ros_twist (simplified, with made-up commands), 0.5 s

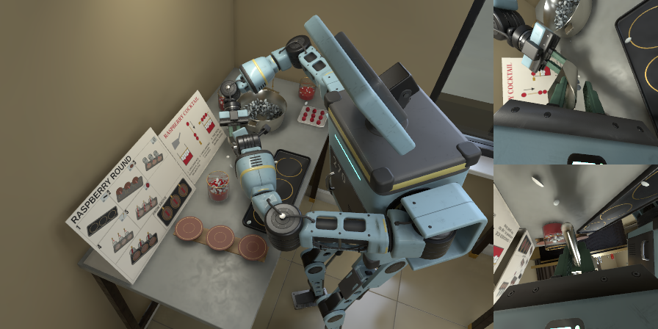R 344 -403 979, 7 84 -54, -100 9 0, 15. L 335 -329 1035, -7 -72 -69, -30 67 -68, 30. Base. Camera 542 608 1970, -16 -66 -74, -98 22 1

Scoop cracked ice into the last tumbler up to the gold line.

right_twist: {linear: {x: 0.000, y: 0.000, z: 0.000}, angular: {x: 0.00, y: 0.00, z: 0.00}}
right_gripper: {position: 0.000}
left_twist: {linear: {x: 0.000, y: -0.001, z: -0.001}, angular: {x: 0.00, y: 0.00, z: 0.00}}
left_gripper: {position: 0.020}
cmd_vel: {linear: {x: 0.000, y: 0.000}, angular: {z: 0.000}}
